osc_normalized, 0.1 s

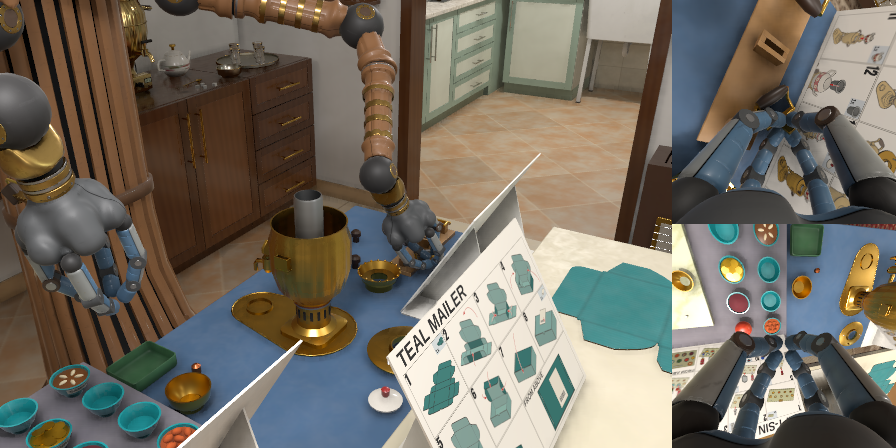R 632 -465 1041, 0 26 -97, 71 68 18, 13, tips 0 -16 179, 16 0 179, 0 16 179, -16 0 179. L 730 340 735, 27 43 -86, 17 86 48, 9, tips 0 16 177, 12 3 177, -2 -13 177, -14 -1 177. Base. Camera 1297 -897 1504, -50 74 -45, 83 55 -2

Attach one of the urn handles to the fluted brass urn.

[0.000, 0.000, 0.000, 0.000, 0.000, 0.000, 0.87, 0.000, 0.000, 0.000, 0.000, 0.000, 0.000, 0.000, 0.000, 0.000, 0.000, 0.000, 0.000, 0.000, 0.000, 0.000, 0.000, 0.000, 0.000, 1.00, 0.000, 0.000, 0.000, 0.000, 0.000, 0.000, 0.000, 0.000, 0.000, -0.007, 0.000, 0.004, 0.000, 0.000, 0.000]
